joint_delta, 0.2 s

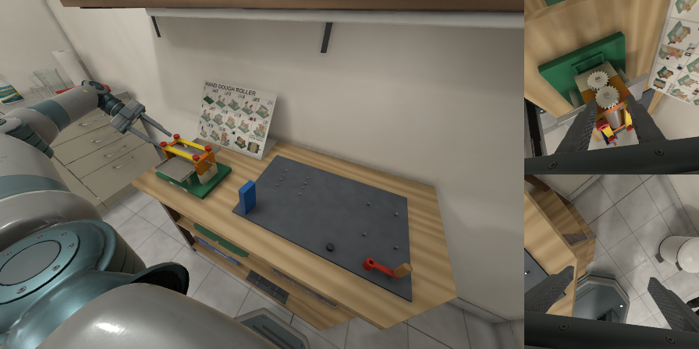R joints 70 80 -47 127 -78 111 -88, 405 -444 185, 0 0 -100, -69 -72 0, 128. L joints 85 86 -87 54 -42 98 51, 466 694 146, 26 -70 -66, 93 0 37, 52. Torso joints 617. Base. Head 29 44. Camera 125 41 546, 63 35 -70, 49 -87 0

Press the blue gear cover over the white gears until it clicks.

L557524549594423516611500 B500500500 E500500
